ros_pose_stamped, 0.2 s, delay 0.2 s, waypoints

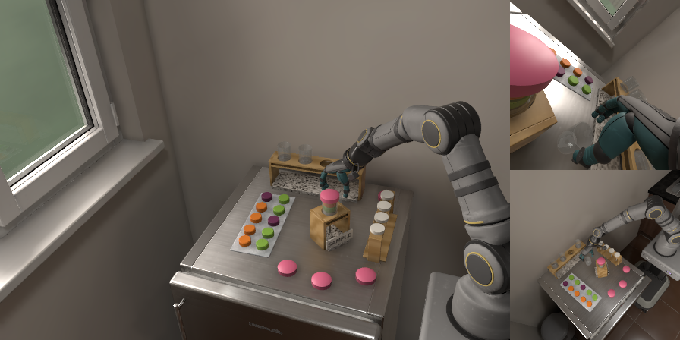R 465 -336 84, 0 0 -100, 95 -31 0, 58, tips 13 4 104, 18 74 105, 3 74 105. Base. Camera 179 749 906, 37 -75 -55, -92 -39 -8
pose: {position: {x: 0.4651, y: -0.3359, z: 0.0840}, orientation: {x: -0.809, y: -0.588, z: 0.003, w: 0.001}}
gripper: {position: 0.0576}
thumb: {thumb_x: 0.0127, thumb_y: 0.0040, thumb_z: 0.1044}
index: {index_x: 0.0182, index_y: 0.0740, index_z: 0.1053}
middle: {middle_x: 0.0030, middle_y: 0.0743, middle_z: 0.1053}
base: {forward: 0.0000, left: 0.0000, turn_left: 0.000}

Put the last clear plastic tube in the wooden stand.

pose: {position: {x: 0.4651, y: -0.3359, z: 0.0580}, orientation: {x: -0.809, y: -0.588, z: 0.002, w: 0.001}}
gripper: {position: 0.0581}
thumb: {thumb_x: 0.0128, thumb_y: 0.0041, thumb_z: 0.1044}
index: {index_x: 0.0182, index_y: 0.0738, index_z: 0.1053}
middle: {middle_x: 0.0030, middle_y: 0.0742, middle_z: 0.1053}
base: {forward: 0.0001, left: -0.0003, turn_left: 0.001}
